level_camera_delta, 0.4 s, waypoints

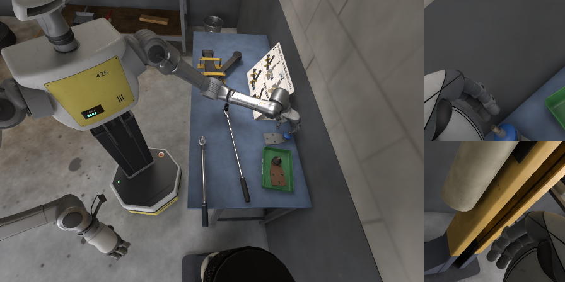R -295 879 51, 0 100 0, 76 0 -65, 43, tips 14 21 134, 25 81 135, 7 80 136, -11 81 131. L 468 892 607, 0 100 -1, -99 1 12, 65, tips 12 -10 134, 25 -91 135, 7 -91 135, -11 -44 71. Base. Camera 1025, 6 87 50, 100 -7 0

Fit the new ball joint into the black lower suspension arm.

R500500500500500500501t500499500m500500500r500500500 L502523513502484477501t500500500r500500500 B500500500
